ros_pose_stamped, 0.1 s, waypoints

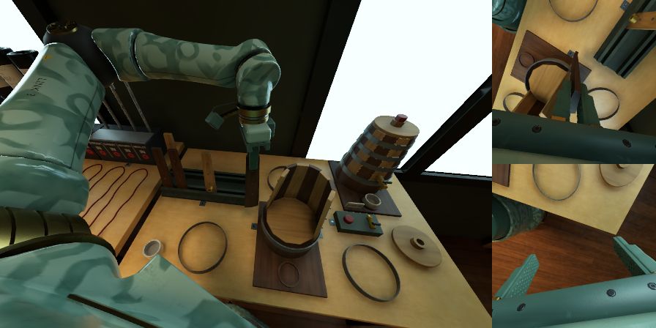R 373 -357 289, 1 0 -100, 81 -59 1, 110. L 417 171 296, -8 -6 -99, 76 64 -10, 10. Base. Head 29 45. Camera 145 39 595, 62 34 -71, 49 -87 0
right_pose: {position: {x: 0.3734, y: -0.3575, z: 0.2893}, orientation: {x: 0.891, y: 0.453, z: 0.004, w: 0.004}}
right_gripper: {position: 0.1100}
left_pose: {position: {x: 0.4168, y: 0.1713, z: 0.2962}, orientation: {x: -0.424, y: -0.904, z: 0.043, w: 0.026}}
left_gripper: {position: 0.0100}
base: {forward: 0.0000, left: 0.0000, turn_left: 0.000}
head: {pan: 0.507, tilt: 0.788}

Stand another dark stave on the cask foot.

right_pose: {position: {x: 0.3740, y: -0.3579, z: 0.2898}, orientation: {x: 0.892, y: 0.451, z: 0.002, w: 0.005}}
left_pose: {position: {x: 0.4019, y: 0.1358, z: 0.2983}, orientation: {x: -0.403, y: -0.914, z: 0.049, w: 0.023}}
left_gripper: {position: 0.0000}
base: {forward: -0.0006, left: -0.0003, turn_left: 0.000}
